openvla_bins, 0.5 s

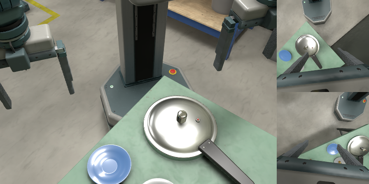R -223 6 605, 0 63 78, 95 -24 19, 128. L 258 -83 658, 0 63 78, 95 -24 19, 128. Camera 701, 0 -63 -78

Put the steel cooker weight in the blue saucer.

128 128 128 128 128 128 255 107 143 135 102 140 137 199
